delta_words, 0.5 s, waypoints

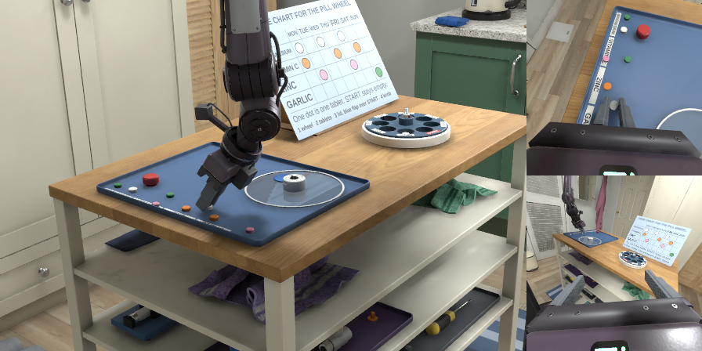R 691 380 1489, -96 23 16, 9 -28 96, 110. L -119 539 1301, -48 83 30, 52 0 85, 16. Base. Camera 564, -1 36 93, 100 4 0

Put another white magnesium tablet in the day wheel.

R right 1 tipaway 0 L right 40 up 70 away 40 tipnear 4 cw 12 tipright 2 close 5 B500501500
